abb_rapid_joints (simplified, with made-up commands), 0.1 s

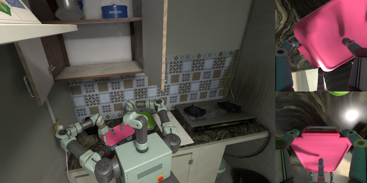R joints 103 24 -107 79 -93 88 38, 564 -92 962, -6 20 -98, -97 24 10, 125, tips 0 -72 146, 61 34 147, -60 35 147. L joints 101 36 -100 104 -106 86 -33, 502 122 961, 6 -20 -98, 27 -94 20, 127, tips 0 70 147, 62 -37 146, -61 -37 146. Torso joints 340. Base. Camera -496 231 1864, 83 -35 -43, -41 -91 -4
T_ROB_R: MoveAbsJ [102.7,24.0,-106.6,78.8,-92.7,88.5,38.5], v10, fine, tool0;
T_ROB_R: g_MoveTo 125.1;
T_ROB_R: Set_thumb [0.0,-72.0,146.4];
T_ROB_R: Set_index [61.4,34.1,146.6];
T_ROB_R: Set_middle [-60.2,34.6,146.5];
T_ROB_L: MoveAbsJ [101.3,36.5,-100.5,104.4,-105.9,86.0,-32.6], v10, fine, tool0;
T_ROB_L: g_MoveTo 126.6;
T_ROB_L: Set_thumb [0.0,70.3,146.8];
T_ROB_L: Set_index [61.6,-37.3,146.1];
T_ROB_L: Set_middle [-61.1,-37.3,146.0];
Set_torso [340.0];
Set_base [0.0,0.0,0.0];

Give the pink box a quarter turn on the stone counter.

T_ROB_R: MoveAbsJ [102.2,18.8,-107.7,70.4,-90.5,93.0,15.5], v400, fine, tool0;
T_ROB_R: g_MoveTo 122.9;
T_ROB_R: Set_thumb [0.0,-68.0,147.5];
T_ROB_R: Set_index [60.4,36.1,146.6];
T_ROB_R: Set_middle [-60.9,34.6,146.4];
T_ROB_L: MoveAbsJ [101.3,37.5,-98.7,118.5,-113.4,87.3,-1.7], v600, fine, tool0;
T_ROB_L: g_MoveTo 122.3;
T_ROB_L: Set_thumb [0.0,70.2,146.8];
T_ROB_L: Set_index [60.4,-33.3,147.0];
T_ROB_L: Set_middle [-60.1,-32.3,147.0];
Set_base [0.1,0.2,0.0];
